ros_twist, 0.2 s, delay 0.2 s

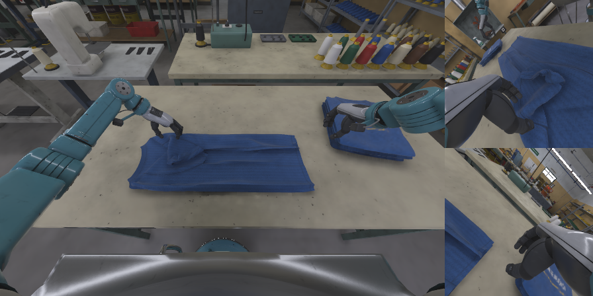R 500 -376 152, 9 0 -100, 100 0 9, 36, tips 15 21 124, 21 72 125, 4 72 125. L 551 221 58, 0 1 -100, 0 100 1, 51, tips 15 -14 125, 21 -80 125, 4 -80 125. Base. Head 0 54. Camera 149 0 531, 58 0 -81, 0 -100 0

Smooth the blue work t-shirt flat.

right_twist: {linear: {x: 0.000, y: 0.000, z: 0.000}, angular: {x: 0.00, y: 0.00, z: 0.00}}
right_gripper: {position: 0.036}
right_thumb: {thumb_x: 0.000, thumb_y: 0.000, thumb_z: 0.000}
right_index: {index_x: 0.000, index_y: 0.000, index_z: 0.000}
right_middle: {middle_x: 0.000, middle_y: 0.000, middle_z: 0.000}
left_twist: {linear: {x: 0.001, y: 0.001, z: -0.052}, angular: {x: 0.00, y: 0.00, z: 0.00}}
left_gripper: {position: 0.052}
left_thumb: {thumb_x: 0.000, thumb_y: 0.000, thumb_z: 0.000}
left_index: {index_x: 0.000, index_y: 0.000, index_z: 0.000}
left_middle: {middle_x: 0.000, middle_y: 0.000, middle_z: 0.000}
cmd_vel: {linear: {x: 0.000, y: 0.000}, angular: {z: 0.00}}
head: {pan: 0.00, tilt: 0.00}
